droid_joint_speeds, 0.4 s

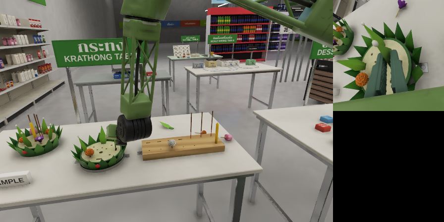R joints -18 59 110 37 -50 16, 966 180 95, 82 -22 -52, -44 -83 -34, 10. Torso joints 816. Base. Camera 328 597 490, 60 -71 -36, -77 -63 -3

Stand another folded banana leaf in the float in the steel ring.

[0.00, 0.04, -0.02, 0.01, -0.01, 0.00, 0.91, 0.000, 0.000, 0.000, 0.000]
